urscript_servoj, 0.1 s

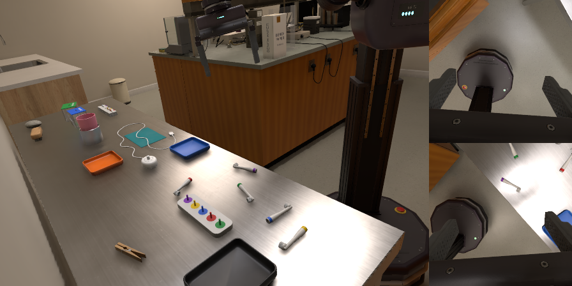R joints 15 120 -19 93 -74 39 85, 383 -543 275, 17 17 -97, 13 -98 -15, 110. L joints 125 -14 -113 58 -84 45 158, 503 -99 296, 0 0 -100, 0 -100 0, 110. Torso joints 756. Camera 1079 -501 417, -88 -14 -45, -10 99 -11
servoj([0.2612, 2.1030, -0.3385, 1.6295, -1.2963, 0.6830, 1.4880]) # right
rq_move(0) # right
servoj([2.1900, -0.2520, -1.9642, 1.0044, -1.4610, 0.7933, 2.7492]) # left
rq_move(0) # left
set_torso([0.756])

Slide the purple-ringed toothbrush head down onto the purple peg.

servoj([0.4156, 2.0043, -0.4981, 1.5677, -1.3034, 0.6619, 1.2927]) # right
servoj([2.1896, -0.2521, -1.9654, 1.0036, -1.4608, 0.7936, 2.7481]) # left
